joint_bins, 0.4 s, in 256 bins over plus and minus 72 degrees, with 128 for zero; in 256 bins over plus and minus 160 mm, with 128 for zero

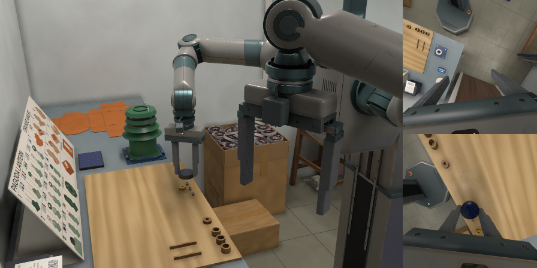R joints 91 53 -111 127 -102 73 18, 470 -258 109, 0 0 -100, 85 -53 0, 54. L joints 126 72 -99 106 -72 110 -111, 478 477 438, 0 0 -100, -54 84 0, 128. Torso joints 763. Base. Camera 748 1001 770, -24 -90 -38, -96 27 -2

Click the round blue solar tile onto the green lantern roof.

136 146 130 119 139 134 100 88 128 128 128 128 128 127 128 255 130 128 128 128
